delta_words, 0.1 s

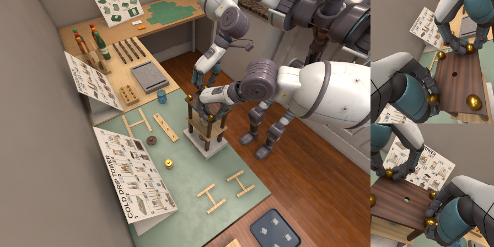R 70 531 573, 0 100 -1, -90 0 -45, 15, tips 21 40 153, 34 76 154, 9 75 154. L 81 533 412, 0 100 -1, 92 0 -40, 15, tips 22 -40 152, 34 -75 154, 9 -76 154. Base. Camera 861, -3 82 58, 100 4 0

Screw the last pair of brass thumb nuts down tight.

R down 1 near 2 tipaway 1 cw 20 close 14t504521493i498491497m500492497 L left 1 up 1 near 1 tipaway 1 cw 20 close 15t500478493i497512496m500511495 B500500500
